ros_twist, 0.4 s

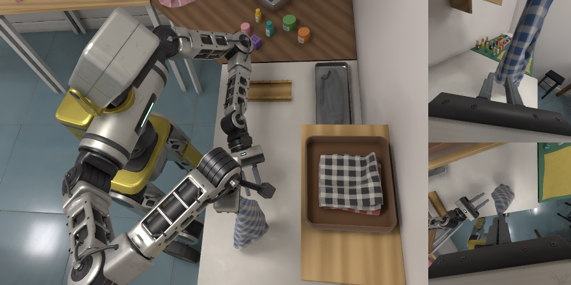R 395 -133 389, -3 10 -99, 25 -96 -10, 2. L 393 -38 170, 53 -79 -31, -83 -56 0, 25. Base. Camera 592 -376 1222, -30 38 -88, 92 34 -17

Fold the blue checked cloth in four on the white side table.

right_twist: {linear: {x: 0.000, y: 0.000, z: 0.000}, angular: {x: 0.00, y: 0.00, z: 0.00}}
right_gripper: {position: 0.000}
left_twist: {linear: {x: 0.014, y: -0.037, z: -0.017}, angular: {x: 0.00, y: 0.00, z: 0.00}}
left_gripper: {position: 0.025}
cmd_vel: {linear: {x: 0.000, y: 0.000}, angular: {z: 0.000}}
